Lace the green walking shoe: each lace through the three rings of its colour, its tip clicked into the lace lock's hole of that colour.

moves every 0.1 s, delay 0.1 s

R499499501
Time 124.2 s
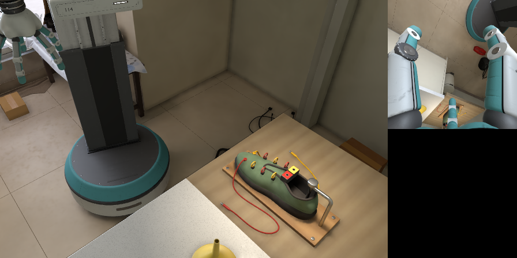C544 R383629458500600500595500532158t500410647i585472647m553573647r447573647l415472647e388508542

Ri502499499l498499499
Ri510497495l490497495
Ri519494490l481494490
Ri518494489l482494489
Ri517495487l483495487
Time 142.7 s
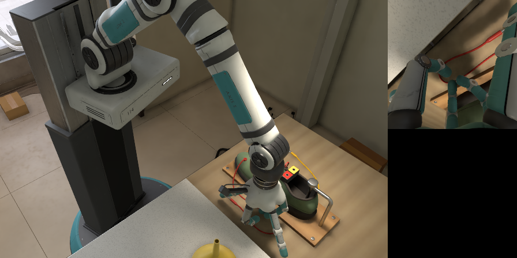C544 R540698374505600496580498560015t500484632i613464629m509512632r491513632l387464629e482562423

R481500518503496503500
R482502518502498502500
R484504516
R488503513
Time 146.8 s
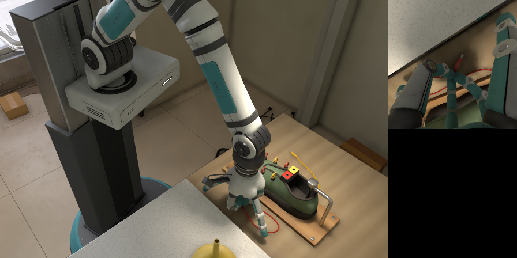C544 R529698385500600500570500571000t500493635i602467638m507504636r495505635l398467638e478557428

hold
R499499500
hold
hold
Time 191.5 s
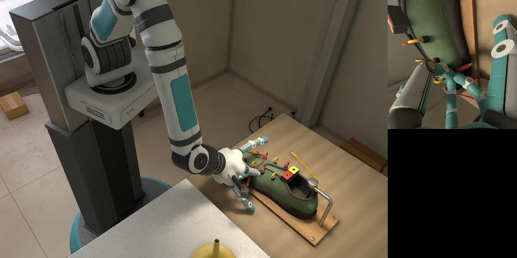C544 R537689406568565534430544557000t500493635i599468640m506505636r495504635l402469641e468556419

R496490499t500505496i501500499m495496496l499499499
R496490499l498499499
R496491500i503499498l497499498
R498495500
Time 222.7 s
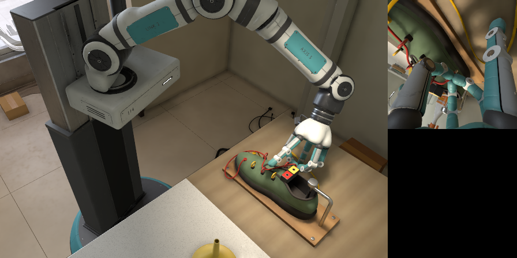C544 R570685404464582456566489426002t500491633i595469643m506505632r494509633l401467640e508577450

R512500496502514492500t500507495i504499497r505494495l500501500
R513500497502514492500t500507494m496497496r505493494
R514500497502514492500t500507495m496497497r505494495
R514500498502514492500t500507494r505493494
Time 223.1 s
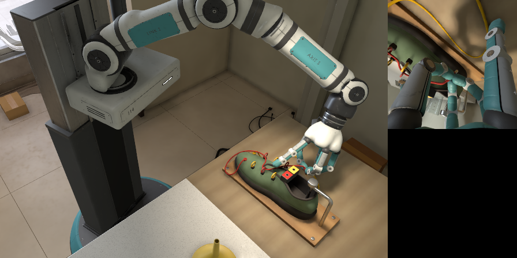C544 R577686403466588466547484413002t500492633i595469643m506505631r494509633l403469642e510582446

R514499499502514492500t500506495r505494495
R514499499502514492500t500507494m496497497r505493494
R514500499502513492500r505494494
R511500499502510493500r506493494
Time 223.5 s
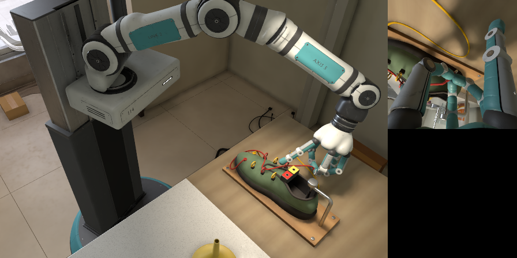C544 R583686403470592475525482405002t500492633i595469643m506505631r493509634l402468641e512586444

R507500499501507495500t500508493m495496496r506493493
R503499499500504497500r506492493
Rt500506495m496498498r505494495
hold
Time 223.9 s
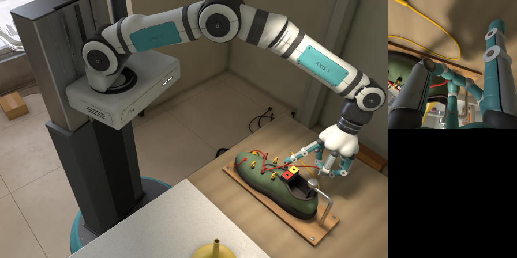C544 R587687403474594479515482403002t500492633i595469643m505505631r493509634l403469642e512588442

Rr505494494
hold
hold
hold
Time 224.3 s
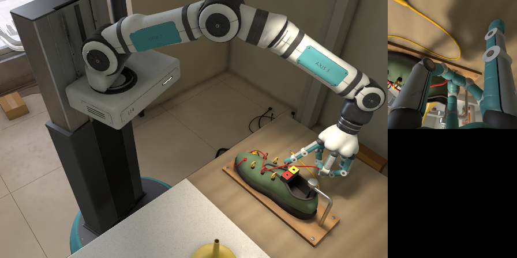C544 R587687403474594479515482403002t500492633i595469643m505505631r493509634l403469642e512588442

hold
R498500500500504499500
R497501501500509498500
R496502501499513496500
R495503501499516495500
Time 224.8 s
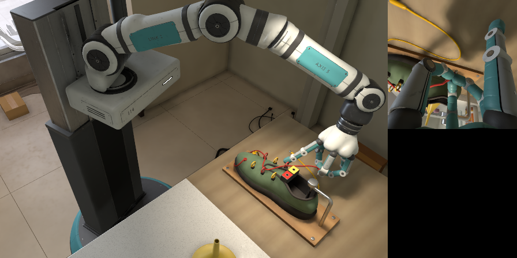C544 R587687403474594480509482402002t500492633i595469643m505505631r493509634l403469642e512588442

R495503501499517495500
R495504502499517495500t500507494m496497497r505493494
R495504502499517494500t500508493r505493493
R495504502499517494500m495497496
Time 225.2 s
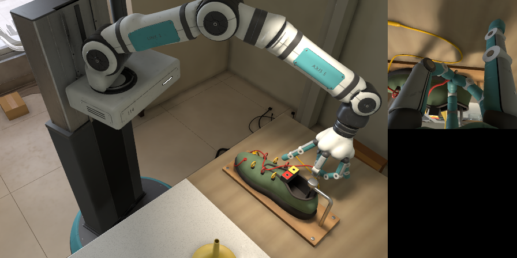C544 R585689404476596485483480404002t500492633i595469643m505505631r493509634l403469642e511586441

R494504502499517495500
R494504501499517495500r506493493
R493505501499517494500t500506495m497499499r505495495
R492505501499517494500
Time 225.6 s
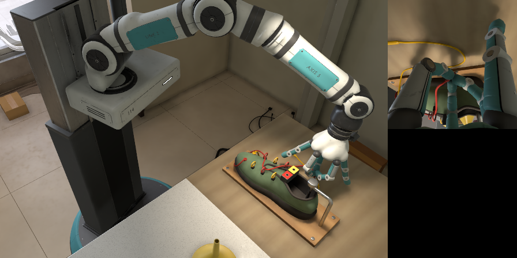C544 R583691405480597488457481412001t500492633i595469643m505504630r493509634l403469642e509583440

R492505501499517494500t500507494m497498499r505494494
R493505501498516495500m497499499r504494495
R494505501499515495500
R494506501499513495500
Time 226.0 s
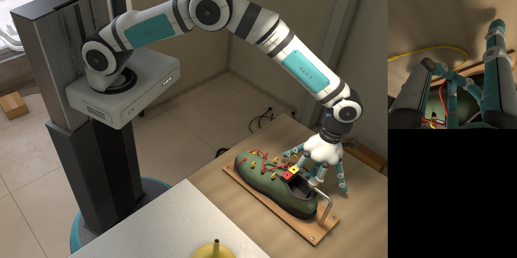C544 R581694405486599490434483427002t500492633i595469643m505505631r493509634l403469642e507580440

R495508500499508497500t500506495m497498498
R497508500500503499500
R498507499
R498505499
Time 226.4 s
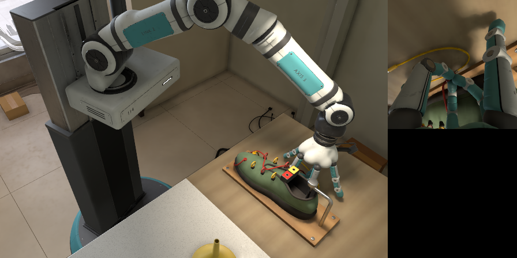C544 R579698406489599491425486436002t500492633i595469643m505505631r493509634l403469642e506579439

R498503499
hold
hold
hold
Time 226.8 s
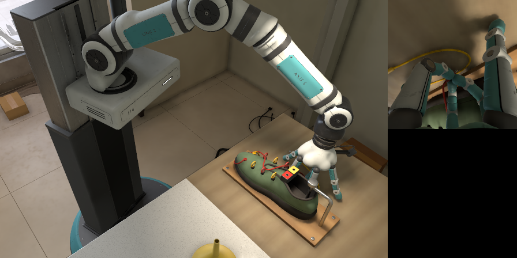C544 R579700405489599491425486436001t500492633i595469643m505504631r493509634l403469642e507580439

hold
hold
hold
hold
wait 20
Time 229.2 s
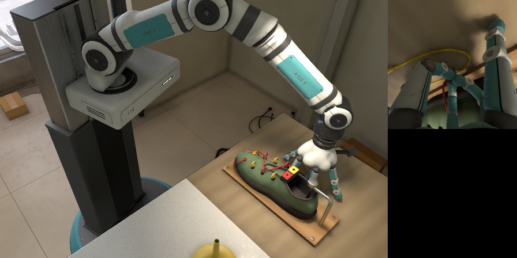C544 R579700405489599491425486436001t500492633i595469643m505504630r493509634l403469642e507580439

hold
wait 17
R500499500
R502498499
R504498499
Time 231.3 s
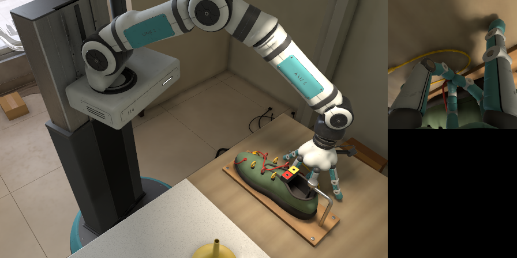C544 R580700405489599491425486436001t500492633i595469643m505504630r493509634l403469642e507580439

R504499498
R504499498
R503498499
R503498499
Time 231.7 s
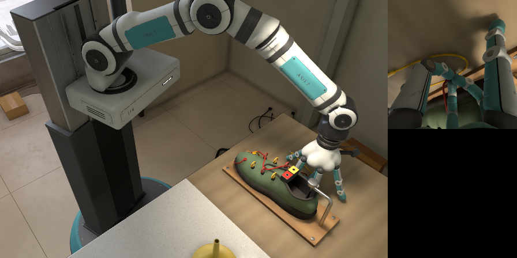C544 R582699405489599491425486436001t500492633i595469643m505504630r493509634l403469642e508582439

R504499498
R504499498
R504498499
R503498499
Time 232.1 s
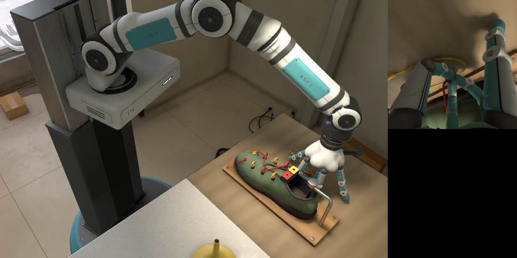C544 R584699404489599491425486436001t500492633i595469643m505504630r493509634l403469642e509583439

R503499499
R504499498
R504498498
R504498498
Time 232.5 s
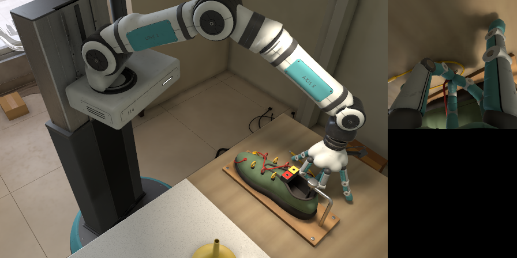C544 R586699403489599491425486436001t500492633i595469643m505504630r493509634l403469642e510585438

R504498499
R503499499
R502499499
hold
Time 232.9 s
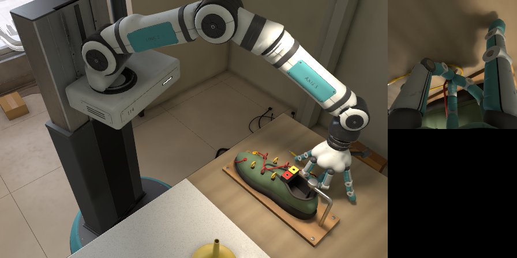C544 R588699403489599491425486436001t500492633i595469643m505504630r493509634l403469642e510587438

hold
R501499498500498499500
R505498496501496499500
R509498494502493498500
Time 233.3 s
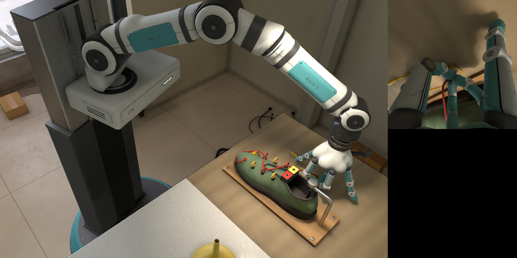C544 R589699402490599491426487434001t500492633i595469643m505504630r493509634l403469642e511588438

R513498492503490497500
R514498492503488498500
R514498492503488498500
R514498492503488497500
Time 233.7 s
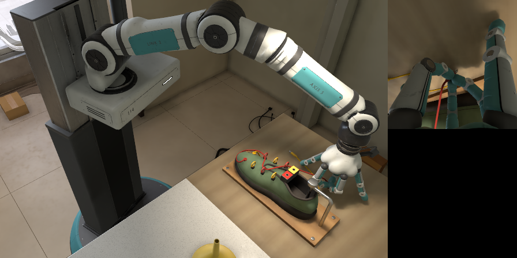C544 R596698399494600494437491423001t500492633i595469643m505504630r493509634l403469642e512592436

R514498491503488497500
R514498491503488497500
R513498491503489497500
R509498493502492498500
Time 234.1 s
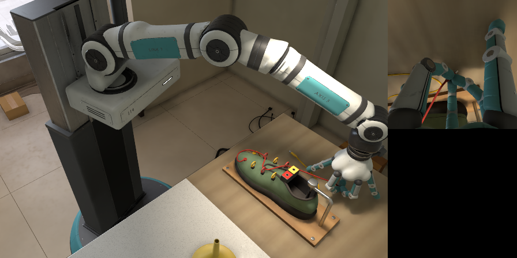C544 R602698396499600498451497413001t500492633i595469643m505504630r493509634l403469642e514600433

R506498496501494499500
hold
R500499500
hold
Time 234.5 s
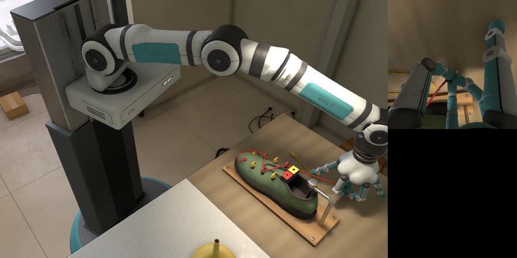C544 R605698394500600499458499409001t500492633i595469643m505504630r493509634l403469642e515605432

hold
R501498499500500498500
R505497499499499496500
R510495499498499494500
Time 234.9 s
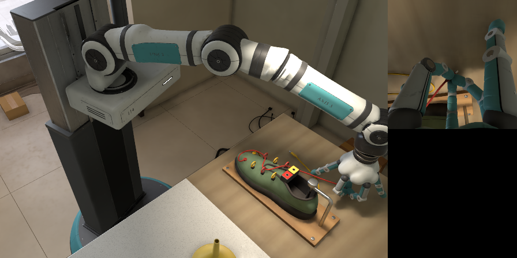C544 R606697394502600499458500409001t500492633i595469643m505504630r493509634l403469642e515605432

R513494499497498493500
R515494498497498492500
R515494498496498491500
R515494498496498491500
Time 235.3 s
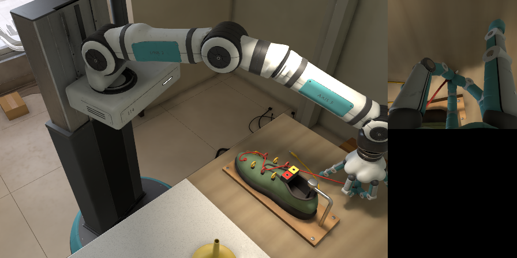C544 R613696393512599495461500408001t500492633i595469643m505504630r493509634l403469642e514604433

R515493498497499492500
R511496498498499494500
R506497499498499495500
R500499501499500499500
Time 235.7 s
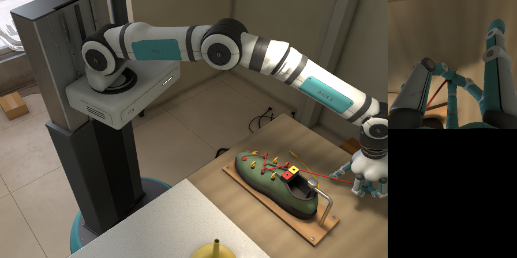C544 R619694392522597491463500407001t500492633i595469643m505504630r493509634l403469642e514602433

R495500503501500502500
R489504506502500505500
R486506508503500507500
R485506509504500508500
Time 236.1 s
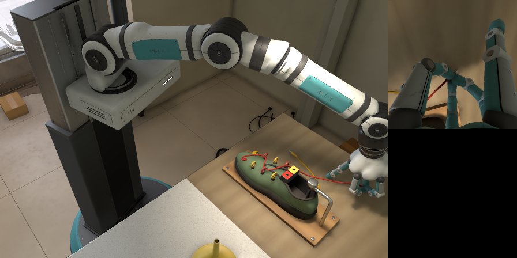C544 R617695394518598492463500407001t500492633i595469643m505504630r493509634l403469642e514602434

R484506509503500508500
R485506509503500508500
R487506508503500507500
R488506507502500505500
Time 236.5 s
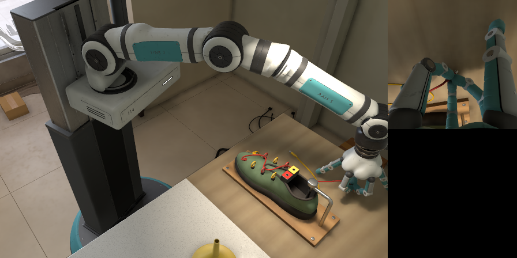C544 R611698398507600497463500407001t500492633i595469643m505504630r493509634l403469642e515604434

R489506506502500504500
R491505505501500503500
R492506504501500502500
R494504503
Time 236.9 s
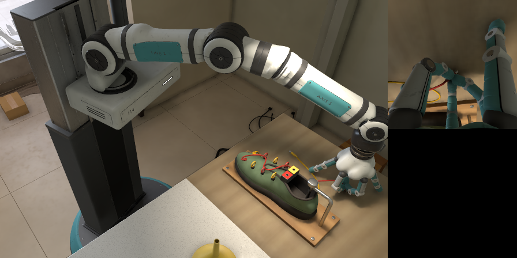C544 R607702401501600499463500407001t500492633i595469643m505504630r493509634l403469642e516605435

R496502501
Rt500507494
R498501500500500500500m497498498r506493494
Rt500508493m496497498r506493493
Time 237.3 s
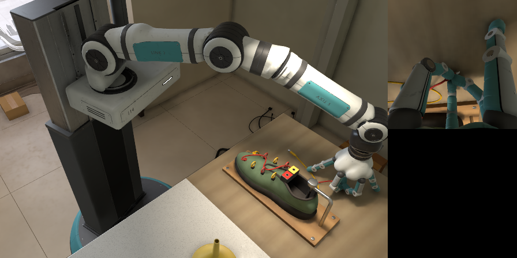C544 R606702402500600500463500407001t500492633i595469643m505504630r493509634l402468641e516605435

Rt500509493
hold
hold
hold
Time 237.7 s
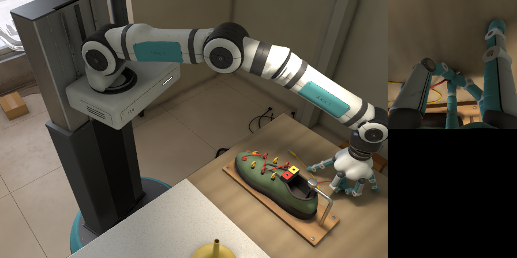C544 R606702402500600500463500407001t500492634i595469643m504504630r493509634l402468641e516605435

hold
hold
hold
hold
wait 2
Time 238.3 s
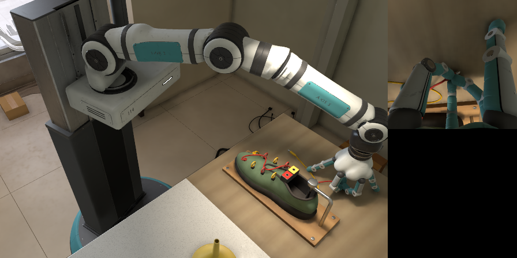C544 R606702402500600500463500407001t500492634i595469643m504504630r493509634l402468641e516605435

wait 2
Rt500508493i504498497l497499498
Rt500502495i511496492m500502500r503497496l493497494
Rt500495498i518494486m503507502r499502498l488496490
Rt500493499i513496490m505509503r498504499l489496491
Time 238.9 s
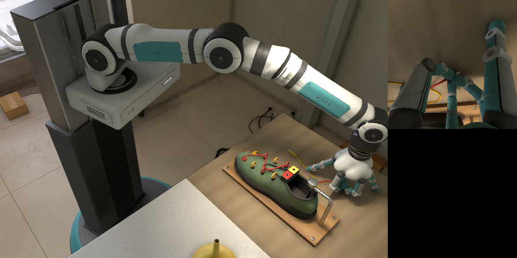C544 R606703402500600500463500407001t500491634i596469642m504504629r493508634l400468640e516605435

Rt500493501i507498494r498504500l489497491
Rt500496501i505499495l493498494
Ri505498496l496499496
hold
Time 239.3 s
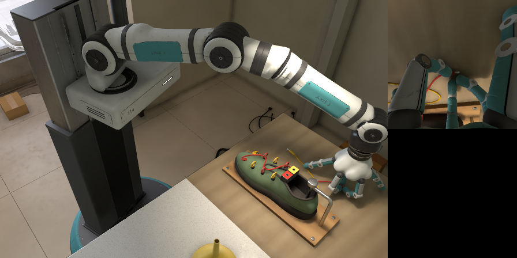C544 R606703402500600500463500407015t500484633i609465633m509512632r491512633l389464631e516605435

R499498499l498499498
R499496499l498499498
R498492501500499500500l497499497
R497485503500497500500
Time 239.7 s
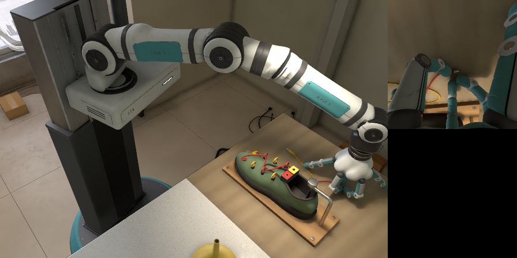C544 R606702401500600500463500407016t500484633i613463629m509512633r491513633l388464630e516605435

R497477506500494500500l499500499
R495467510500488500500
R494464514500482500500
R493468515500477500500
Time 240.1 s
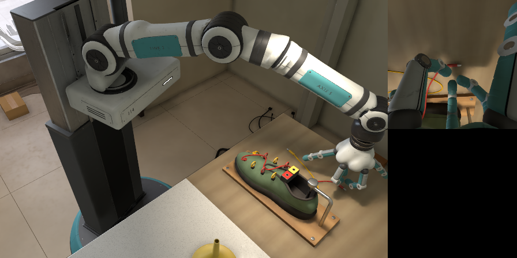C544 R605693404500600500473500404016t500484633i613463629m509512633r491513633l387464629e514597437

R492478514500474500500
R492485513500472500500
R492489512500470500500
R491491512500469501500
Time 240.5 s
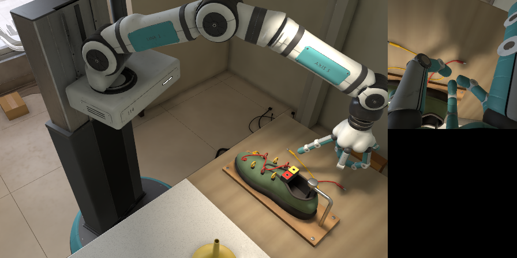C544 R603683411501600500511500401016t500484633i613463629m509512633r491513633l387464629e511586440

R491491512500470501500
R492491512500470500500
R492492512500470500500
R490494511500470500500
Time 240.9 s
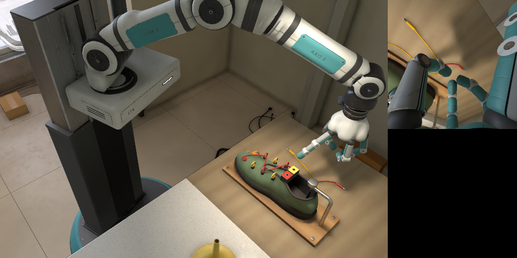C544 R600679416500600499554499416016t500484633i613463629m509512633r491513633l387464629e508580443

R489498510500470500500
R489500509500470500500
R489502509500470501500
R489502510500470500500
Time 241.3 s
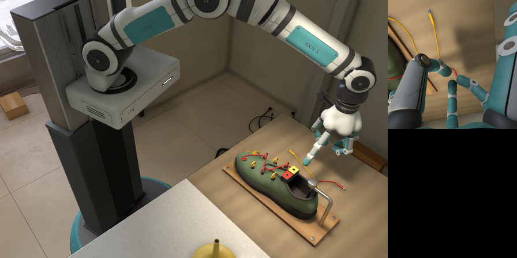C544 R596679421500600499586499449016t500484633i613463629m509512633r491513633l387464629e505574445

R489503510500470500500
R489502509500470500500
R488504509500470500500
R487507509500470500500
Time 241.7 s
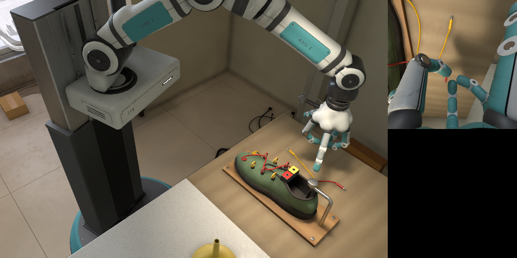C544 R592680425500600499600499492016t500484633i613463629m509512633r491513633l387464629e503571447

R485514509500471501500
R483523508500472501500
R482529507500475500500
R484530505500482500500
